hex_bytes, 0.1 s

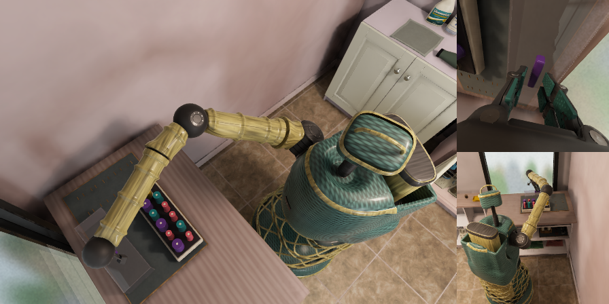R -401 1083 194, -26 93 26, -71 0 -71, 32. Base. Camera 1212, 3 88 47, 100 -3 0

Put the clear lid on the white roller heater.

8127F4833800800800B5D800800800
